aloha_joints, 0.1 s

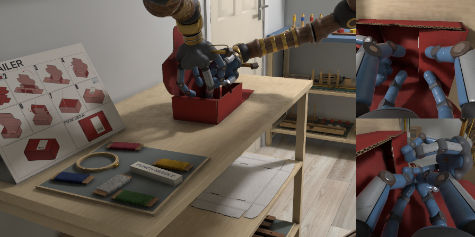R joints 68 33 -98 77 125 -69 -60, 576 -48 118, -2 100 -8, 70 7 71, 10, tips 0 -15 179, 15 0 179, 0 15 179, -15 0 179. L joints 45 66 -112 108 66 -57 27, 561 23 97, 2 -37 -93, -74 62 -27, 59, tips 0 38 178, 40 0 179, 0 -40 179, -41 -2 180. Torso joints 504. Base. Camera -83 1254 485, 49 -81 -33, -86 -51 -5
[0.780, 1.149, -1.960, 1.890, 1.155, -1.002, 0.464, 0.30, 0.000, 0.038, 0.178, 0.040, 0.000, 0.179, 0.000, -0.040, 0.179, -0.041, -0.002, 0.180, 1.184, 0.585, -1.712, 1.343, 2.186, -1.208, -1.050, 0.05, 0.000, -0.015, 0.179, 0.015, 0.000, 0.179, 0.000, 0.015, 0.179, -0.015, 0.000, 0.179, 0.504, 0.000, 0.000, 0.000]

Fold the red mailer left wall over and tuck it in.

[0.783, 1.147, -1.961, 1.888, 1.153, -0.999, 0.463, 0.31, 0.000, 0.040, 0.179, 0.041, 0.000, 0.179, 0.000, -0.040, 0.179, -0.039, 0.000, 0.179, 1.164, 0.560, -1.686, 1.287, 2.223, -1.250, -1.093, 0.06, 0.000, -0.016, 0.179, 0.015, 0.000, 0.179, 0.000, 0.015, 0.179, -0.018, -0.002, 0.180, 0.503, 0.000, 0.000, 0.000]
